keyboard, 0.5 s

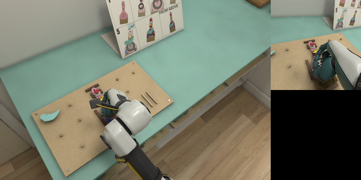R -54 618 325, -45 90 1, 3 0 100, 0, tips 18 38 106, 21 53 107, 7 44 66, -10 41 58, -22 41 53. Base. Camera 670, 8 83 55, 100 -10 0

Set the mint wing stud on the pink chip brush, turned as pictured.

> a109 r1 s14 k1 q4 z26 thumb 0 -11 0 index -3 12 0 middle 0 0 4 ring 0 0 6 little -1 0 3
